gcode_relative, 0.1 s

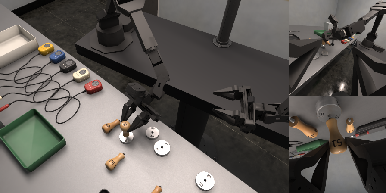R 456 -99 78, 80 -23 -55, 29 96 3, 33. L 285 131 176, 35 -94 0, -94 -35 1, 66. Camera 796 194 756, -54 -35 -76, -53 85 -1

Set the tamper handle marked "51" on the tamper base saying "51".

T1 G91 G1 X-0.1 Y-0.2 Z-0.5 A0.0 B0.0 C0.0 S23.1
